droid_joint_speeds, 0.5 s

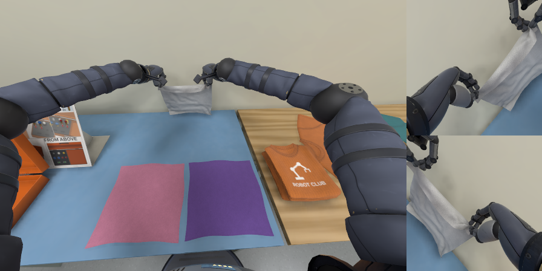R joints 97 21 -96 69 48 -41 49, 783 -59 227, 47 2 -88, 83 32 45, 0, tips 16 44 122, 23 58 125, 5 56 124, -10 43 56, -22 42 51. L joints 101 33 -103 73 55 -34 43, 783 170 225, 47 2 -88, -84 32 -44, 0, tips 16 -45 121, 23 -58 124, 6 -57 123, -10 -43 56, -22 -42 51. Torso joints 618. Base. Head -3 46. Camera 132 -4 531, 69 -4 -72, -5 -100 0

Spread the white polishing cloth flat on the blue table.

[-0.10, 0.23, -0.03, 0.58, -0.41, -0.21, 0.43, 1.00, 0.000, 0.000, 0.000, 0.000, 0.000, 0.000, 0.000, 0.000, 0.000, 0.000, 0.000, 0.000, 0.000, 0.000, 0.000, -0.14, 0.26, 0.06, 0.56, -0.50, -0.20, 0.43, 1.00, 0.000, 0.000, 0.000, 0.000, 0.000, 0.000, 0.000, 0.000, 0.000, 0.000, 0.000, 0.000, 0.000, 0.000, 0.000, 0.001, 0.000, 0.000, 0.000, 0.00, 0.00]
